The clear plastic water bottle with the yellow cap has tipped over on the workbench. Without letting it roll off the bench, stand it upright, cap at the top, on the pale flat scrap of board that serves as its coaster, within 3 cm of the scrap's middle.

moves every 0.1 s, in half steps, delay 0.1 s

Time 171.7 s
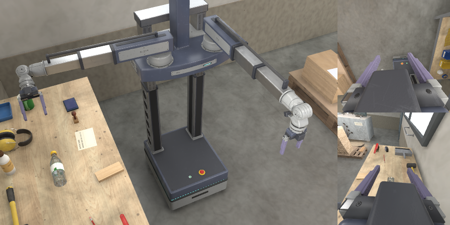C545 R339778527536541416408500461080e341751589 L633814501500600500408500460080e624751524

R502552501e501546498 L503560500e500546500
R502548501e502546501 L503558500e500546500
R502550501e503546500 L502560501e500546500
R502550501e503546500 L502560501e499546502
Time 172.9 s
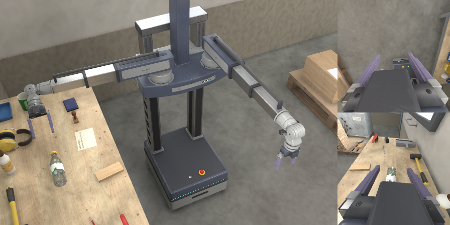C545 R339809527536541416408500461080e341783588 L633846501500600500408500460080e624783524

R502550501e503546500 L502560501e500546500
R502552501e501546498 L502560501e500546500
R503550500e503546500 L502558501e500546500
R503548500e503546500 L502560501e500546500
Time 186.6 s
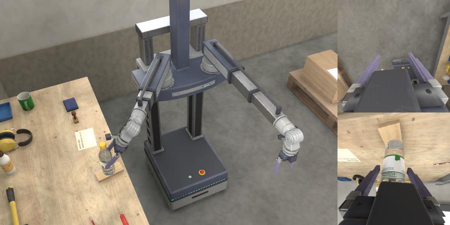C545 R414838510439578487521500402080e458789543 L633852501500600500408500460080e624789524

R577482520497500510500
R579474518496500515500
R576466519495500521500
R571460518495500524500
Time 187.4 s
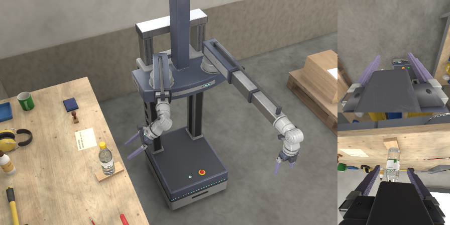C545 R441828517423561483521499402080e487789553 L634852501500600500408500460080e623789524

hold
hold
hold
hold
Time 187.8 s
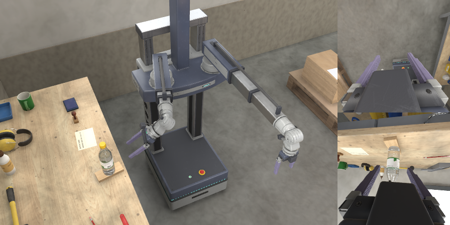C545 R442827517422560482521499402080e489789553 L633852501500600500408500460080e623789524

hold
hold
hold
hold
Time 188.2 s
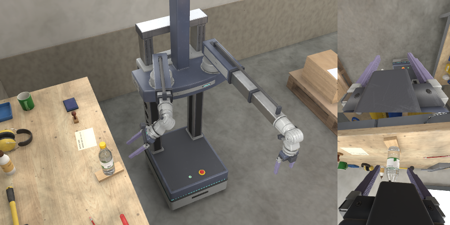C545 R442827517422560482521499402080e489789553 L633852501500600500408500460080e623789524

hold
hold
hold
hold
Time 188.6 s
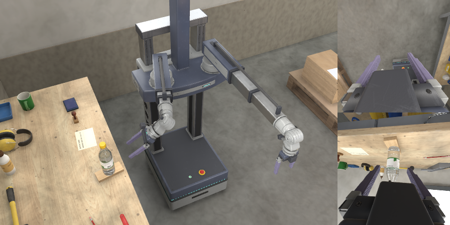C545 R442827517422560482521499402080e489789553 L633852501500600500408500460080e623789524

done
